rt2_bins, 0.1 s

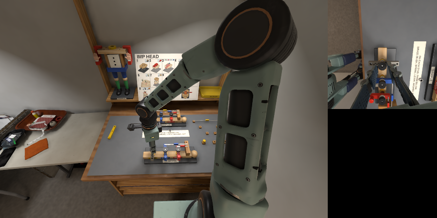R 348 186 993, -1 -1 -100, 96 27 -1, 32. Base. Camera 3 133 1587, 73 -2 -68, -2 -100 0

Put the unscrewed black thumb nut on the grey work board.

0 128 129 128 129 126 83 195 128 128 128
